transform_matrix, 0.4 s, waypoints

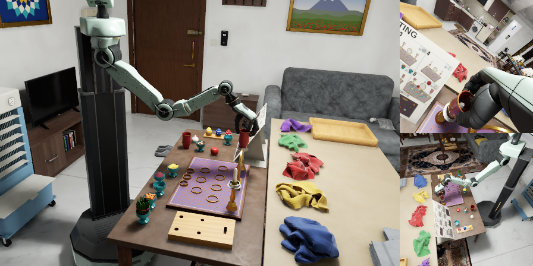R 549 577 1017, -1 -1 -100, 71 71 -2, 48, tips 19 20 149, 30 87 150, 8 87 150, -13 52 68. Base. Camera 1737 -414 1642, -79 47 -39, 50 87 5
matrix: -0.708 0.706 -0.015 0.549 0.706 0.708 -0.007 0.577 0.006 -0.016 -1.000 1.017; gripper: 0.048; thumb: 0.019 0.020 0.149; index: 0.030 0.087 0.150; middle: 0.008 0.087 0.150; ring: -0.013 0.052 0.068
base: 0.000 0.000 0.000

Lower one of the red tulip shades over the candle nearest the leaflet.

matrix: -0.708 0.706 -0.014 0.549 0.707 0.708 -0.007 0.577 0.006 -0.015 -1.000 1.012; gripper: 0.033; thumb: 0.019 0.030 0.147; index: 0.030 0.082 0.149; middle: 0.008 0.082 0.148
